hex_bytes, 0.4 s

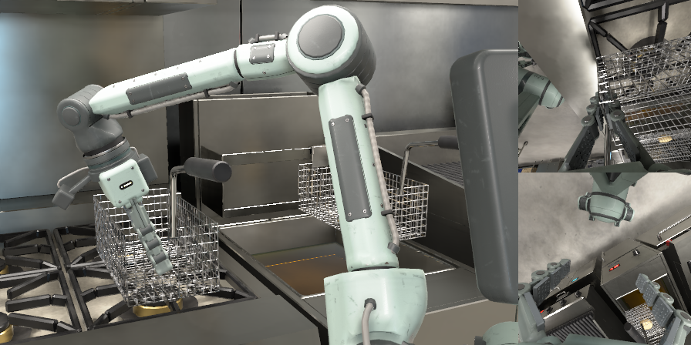R 405 115 726, 0 100 0, -93 0 36, 116. L -147 304 817, 35 93 14, -41 1 91, 4. Camera 390, 0 21 98, 100 0 0

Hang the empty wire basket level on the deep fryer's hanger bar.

80080080080080080000075A80366C7E9809802FF4
